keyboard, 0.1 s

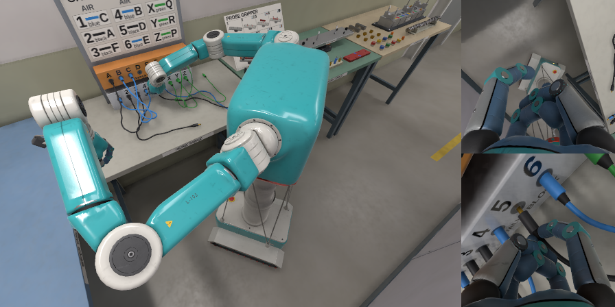R -371 701 962, -28 82 49, 43 57 -70, 0, tips 0 18 95, 9 0 119, 0 -16 67, -8 0 119. L -342 483 345, -15 98 14, -76 -20 62, 0, tips 0 -18 95, 15 0 123, 0 16 67, -15 0 123. Base. Camera 1597, 1 78 62, 100 -1 0

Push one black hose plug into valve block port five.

-
